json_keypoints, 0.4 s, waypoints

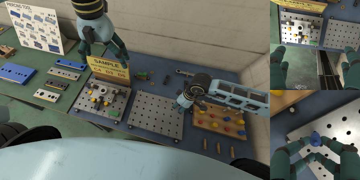R 364 -196 66, -3 1 -100, -83 55 3, 15, tips 19 -15 130, 19 17 131, -19 5 127, -19 -5 127. L 362 142 376, 0 0 -100, 0 -100 0, 112, tips 19 66 131, 19 -66 131, -19 -66 131, -19 66 131. Base. Camera 119 10 634, 48 7 -87, 15 -99 0
{"right": {"points": [367.8, -197.5, 186.1, 379.2, -205.7, 65.7, 349.8, -186.3, 66.7], "thumb": [18.6, -14.6, 130.1], "index": [18.6, 16.9, 130.7], "middle": [-18.6, 5.5, 127.0], "ring": [-18.6, -5.2, 127.0]}, "left": {"points": [362.5, 142.5, 495.8, 362.4, 76.5, 375.9, 362.2, 208.2, 375.7], "thumb": [18.6, 66.1, 131.0], "index": [18.6, -66.1, 131.0], "middle": [-18.6, -66.1, 131.0], "ring": [-18.6, 66.1, 131.0]}, "base": [0.0, 0.0, 0.000]}

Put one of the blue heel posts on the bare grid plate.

{"right": {"points": [368.7, -198.4, 175.4, 373.7, -202.7, 55.1, 356.5, -191.3, 55.8], "thumb": [18.6, 3.0, 121.9], "index": [18.6, -11.2, 116.7], "middle": [-18.6, -10.3, 118.3], "ring": [-18.6, 10.5, 118.3]}, "left": {"points": [362.6, 142.6, 495.8, 362.4, 76.6, 375.9, 362.3, 208.3, 375.7]}}
